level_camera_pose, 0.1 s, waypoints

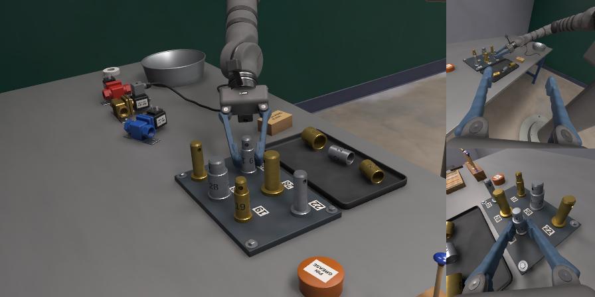R 12 441 819, -1 50 -87, -100 0 2, 24. L 525 238 771, -85 24 46, 48 -1 88, 124. Camera 481, -4 45 89, 100 8 0
R503610455499550413400500502024 L631559443415524546548499588124

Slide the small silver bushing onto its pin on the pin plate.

R503610455499551414400500501000
